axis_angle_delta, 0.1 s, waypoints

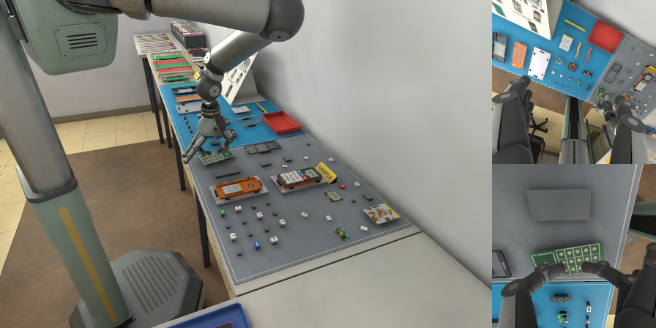R 350 -158 32, 0 0 -100, -96 29 0, 21, tips 0 -21 129, 23 103 129, 0 18 130, -23 97 134. L 595 52 429, 0 0 -100, 0 -100 0, 126, tips 0 76 145, 23 -74 147, 0 -74 147, -23 -74 147. Base. Camera -113 -866 557, 54 63 -56, 76 -65 0

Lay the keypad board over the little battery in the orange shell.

right position: 0.3 1.0 -0.7; rotation: 0.02 -0.01 1.00 5.9; gripper: 2.2; thumb: 0.0 0.0 0.0; index: 0.0 0.0 0.0; middle: 0.0 0.1 0.0; ring: 0.0 0.5 -0.5
left position: 0.0 0.0 0.0; rotation: -0.86 -0.50 -0.02 0.1
base: 0.0 0.0 0.0
